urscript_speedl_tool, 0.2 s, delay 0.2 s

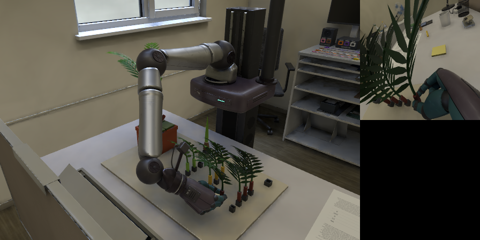R 121 579 650, 64 52 56, 58 15 -80, 1, tips 15 35 124, 16 57 125, 7 45 63, -10 42 56, -22 41 51. Base. Camera 673, 0 45 89, 100 1 0

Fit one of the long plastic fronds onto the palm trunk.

speedl(in_tool([-0.049, -0.060, -0.143, -0.58, -0.57, 0.88]), a=5)
rq_move(255)
set_thumb([0.000, 0.000, 0.000])
set_index([0.000, 0.000, 0.000])
set_middle([0.000, 0.000, 0.000])
set_ring([0.000, 0.000, 0.000])
set_little([0.000, 0.000, 0.000])
set_base([0.000, 0.000, 0.00])
